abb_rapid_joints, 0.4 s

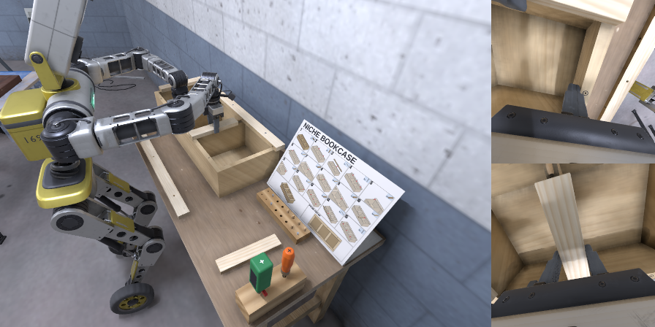R joints 92 4 -95 64 94 -86 50, 512 13 155, 0 0 -100, 16 -99 0, 44. L joints 83 38 -88 108 84 -89 -10, 411 122 131, 0 -1 -100, -99 -16 0, 0. Torso joints 359. Base. Camera 267 -936 810, 29 69 -66, 93 -38 1
T_ROB_R: MoveAbsJ [92.1,4.4,-95.3,63.9,94.3,-86.1,49.9], vmax, fine, tool0;
T_ROB_R: g_MoveTo 43.5;
T_ROB_L: MoveAbsJ [83.1,37.6,-87.9,108.3,84.3,-89.4,-10.2], vmax, fine, tool0;
T_ROB_L: g_MoveTo 0.0;
Set_torso [358.8];
Set_base [0.0,0.0,0.0];

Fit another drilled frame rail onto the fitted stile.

T_ROB_R: MoveAbsJ [91.7,3.9,-95.4,62.7,94.2,-86.0,49.3], vmax, fine, tool0;
T_ROB_R: g_MoveTo 33.4;
T_ROB_L: MoveAbsJ [83.1,37.7,-87.8,108.4,84.3,-89.4,-10.2], vmax, fine, tool0;
